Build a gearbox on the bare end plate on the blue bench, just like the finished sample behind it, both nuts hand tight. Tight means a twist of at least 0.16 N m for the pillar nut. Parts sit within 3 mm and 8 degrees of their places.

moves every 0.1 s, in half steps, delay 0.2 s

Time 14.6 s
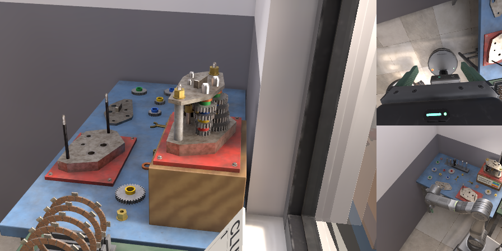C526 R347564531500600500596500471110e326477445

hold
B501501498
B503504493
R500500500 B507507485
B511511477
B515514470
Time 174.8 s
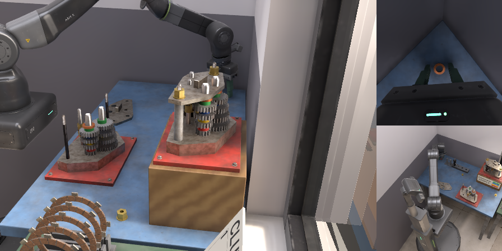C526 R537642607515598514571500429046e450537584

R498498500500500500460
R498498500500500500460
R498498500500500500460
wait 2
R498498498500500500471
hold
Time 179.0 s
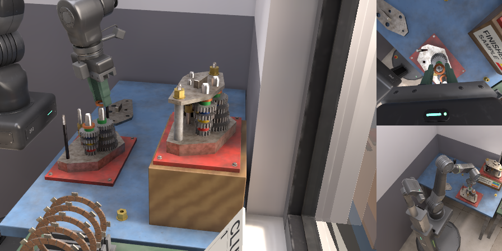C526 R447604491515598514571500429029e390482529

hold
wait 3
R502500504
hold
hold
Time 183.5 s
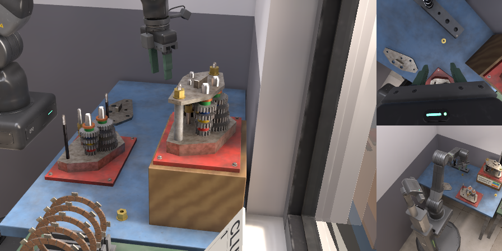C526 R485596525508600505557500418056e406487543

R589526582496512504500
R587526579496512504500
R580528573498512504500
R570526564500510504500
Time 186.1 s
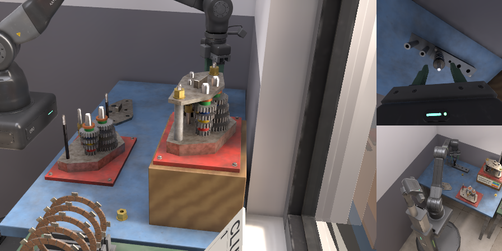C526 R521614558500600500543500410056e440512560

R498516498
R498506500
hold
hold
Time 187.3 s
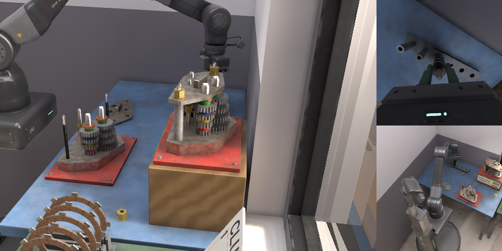C526 R521622558500600500542500409033e442515560

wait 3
R498482500
R498464500
R496444500
R490432501500502500500
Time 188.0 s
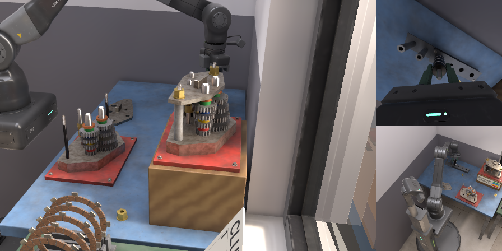C526 R521620558500600500542500409033e442514560

R461430508500508500500
R429438514500516500500
R397450514500522500500
R381462509500528502500
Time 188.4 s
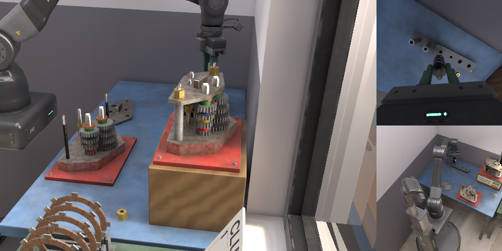C526 R516607559500600500538500408033e435507560

R372472500500532502500
R370480488500536500500
R371486474500538500500
R374490462500538500500
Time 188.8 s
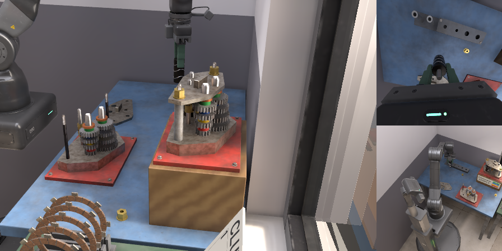C526 R491600560500600500518500402033e416492559

R381496449500538502500
R386500437500540502500
R394504423500540500500
R401508414500540500500
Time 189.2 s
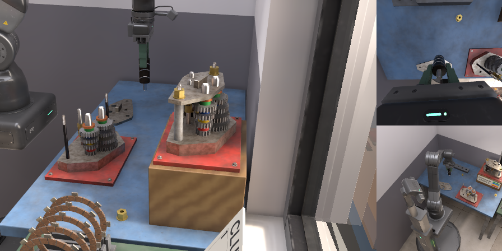C526 R465599551500600500489500401033e395483554

R414512403500538500500
R424514395500536500500
R435520388500534502500
R447524387498532502500
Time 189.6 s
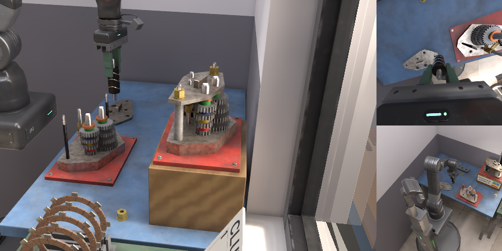C526 R445601532501600500461501408033e380479547

R461530389498528502500
R472534402498524500500
R484534433498516500500
R494530466
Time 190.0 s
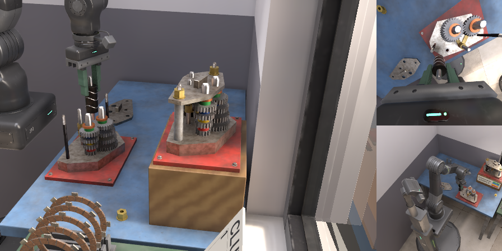C526 R434607509500600501441501419033e380479542

R499516488
hold
R500498500
hold
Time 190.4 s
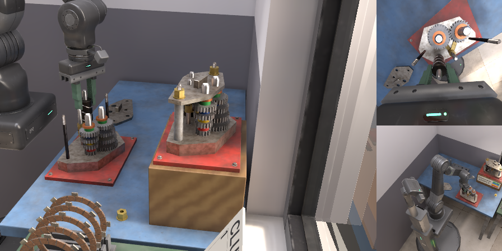C526 R433612502500600500437500422033e387480537

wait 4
R500498502
hold
R500500502
hold
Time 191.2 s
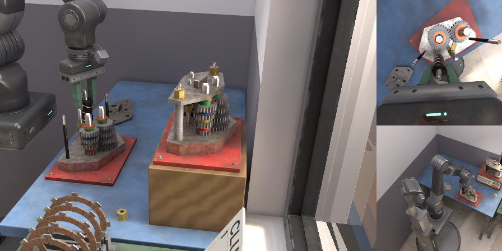C526 R433612502500600500438500422033e387481537

hold
hold
R498502502
R498508502
R500510502
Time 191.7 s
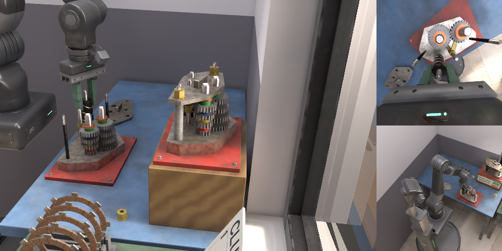C526 R433612503500600500438500422033e388481537

R500510502
hold
hold
hold
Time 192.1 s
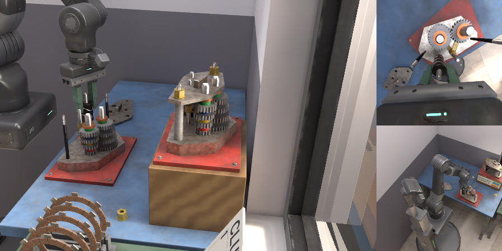C526 R433615503500600500438500422033e390481536

R500506500
R500514500
R500520500
R498520500
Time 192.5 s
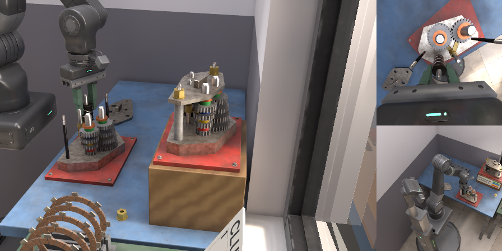C526 R433616503500600500438500422033e391481536

R498516502
R498508502
hold
R498500500
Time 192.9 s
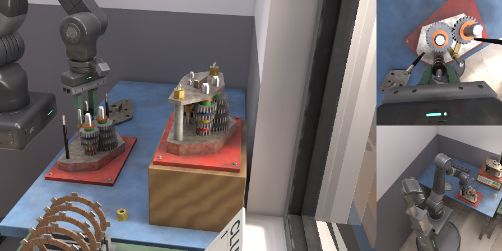C526 R433620503500600500438500422033e395483534

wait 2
R500500502500502500511
hold
R500500500500500500500
hold
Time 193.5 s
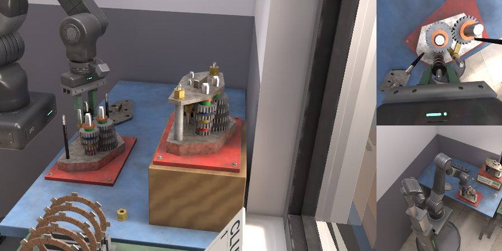C526 R433620503501600500437500422033e395483534

hold
hold
hold
hold
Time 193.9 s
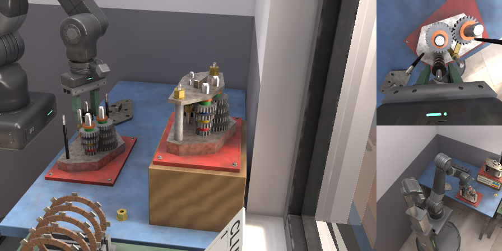C526 R433620503500600500437500422044e396483534

hold
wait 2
R498484502
R498464502
R498436502
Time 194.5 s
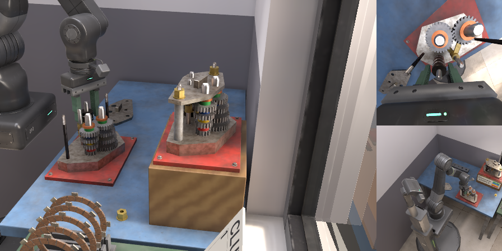C526 R433620503500600500437500422044e395483534

R502416502
R511416511500502500500
R529432524500504500492
R559456546500506502500
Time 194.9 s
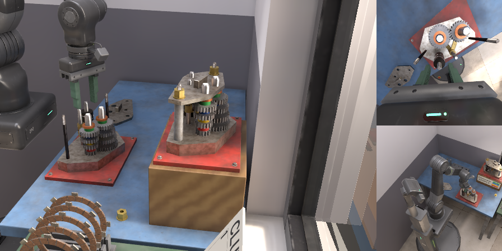C526 R433608503501600500437500422044e384480538

R584478563500508502500
R600496574500510500500
R603506578502510498500
R603514580502510498500
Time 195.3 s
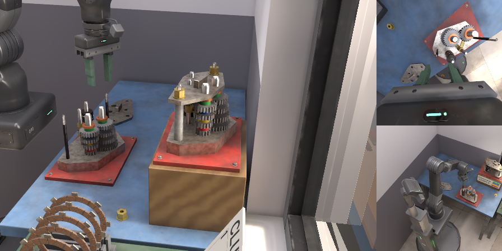C526 R445598512500600499434499425037e382479542

R601520578502512500500
R601524578500512500500
R601526578500510498500
R599528578502510498500
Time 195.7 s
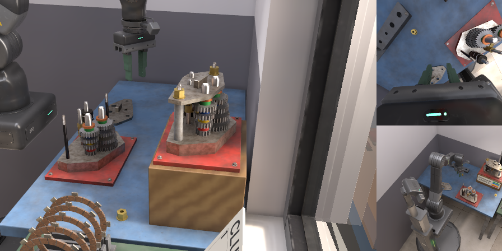C526 R467600528499600499428499431036e397483546

R600530576502512498500
R602532576500512498500
R600534576500512498500
R598536576502510498500
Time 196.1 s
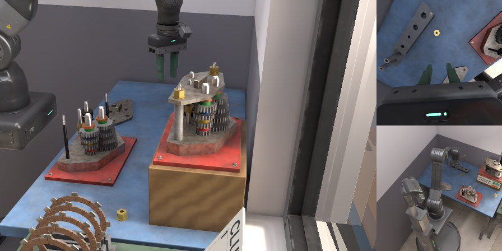C526 R488606545499600500422499437036e415491553

R596536574502510498500
R592536570500510498500
R580536563500510498500
R557530544
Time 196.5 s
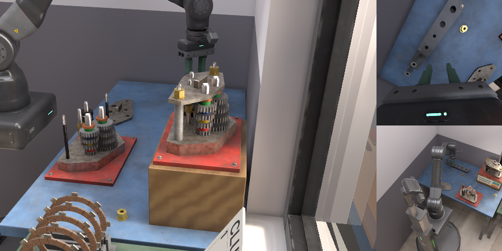C526 R510613561500600500417499444036e432504561

R535520524502504498500
R515510509
hold
hold
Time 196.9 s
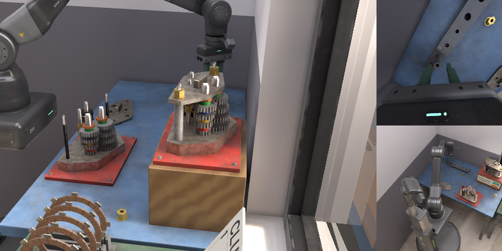C526 R523619571500600500415500448036e442516567

hold
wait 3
R496496496
hold
hold
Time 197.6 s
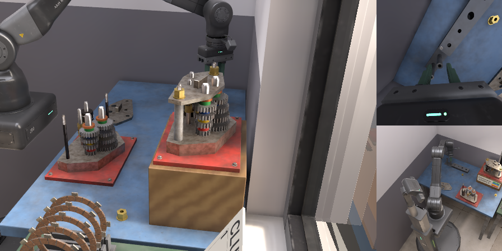C526 R524620572500600500415500448036e442516567

hold
R498510500
R498522500
R498532500
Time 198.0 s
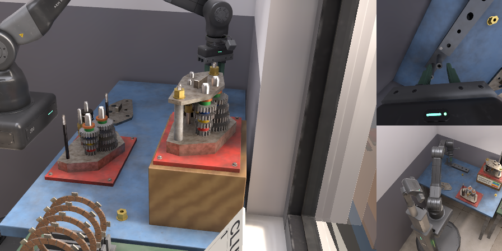C526 R524620571500600500415500448036e442516567

R498532500
R498528498
R498520498
R498510498
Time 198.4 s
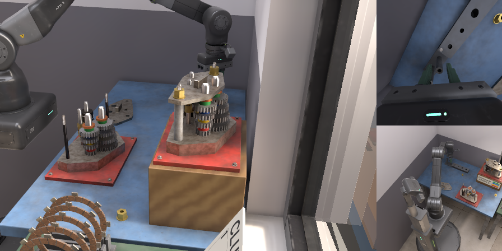C526 R523626571500600500415500448036e444519568

R498504500
hold
hold
R498498498500500500464
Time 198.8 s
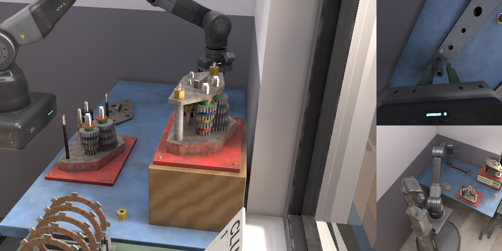C526 R523629571500600500415500448036e445520568

hold
hold
hold
hold
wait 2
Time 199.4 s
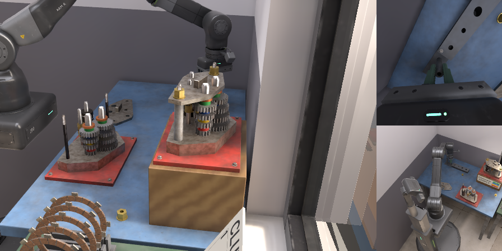C526 R523629571500600500415500448017e445520568

hold
R498482500
R498464500
R498442500
R496428498
R491416489
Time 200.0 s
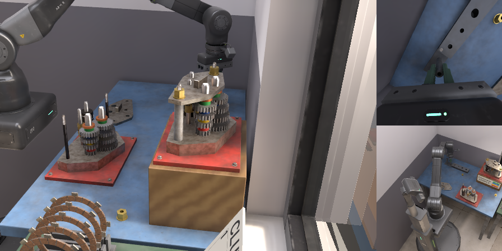C526 R523624571500600500415500448017e444519568

R479412479
R457414455
R434422432
R419436417
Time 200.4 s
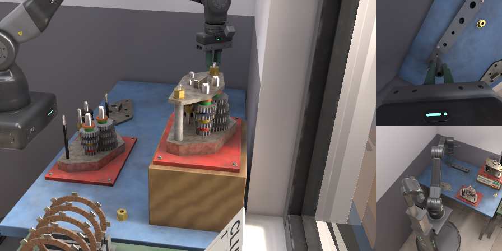C526 R521607568501600500415500448017e437511565

R413448411
R409460408
R409468408
R409474408
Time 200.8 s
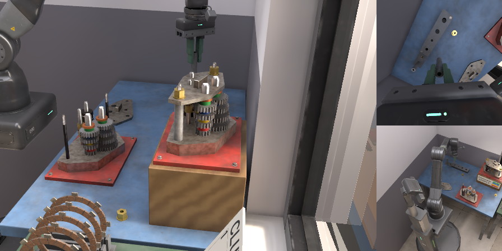C526 R504594551501600500415501448017e422496556

R408476406
R406480406
R406482404
R408486404
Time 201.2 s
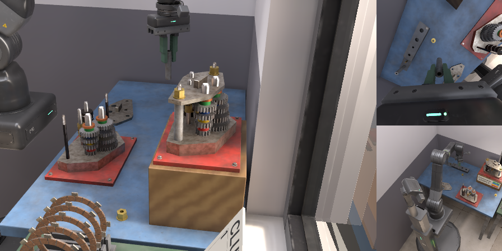C526 R484589531501600500415501448017e406487547

R408488406
R406492406
R406494404
R408496404
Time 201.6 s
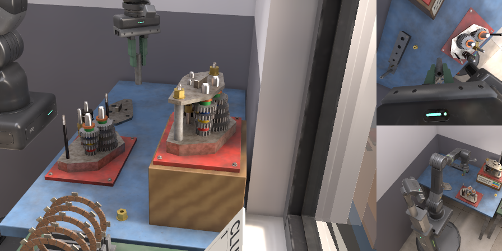C526 R465586511501600501415501448017e392481541

R408498404
R406502404
R408504406
R415508415
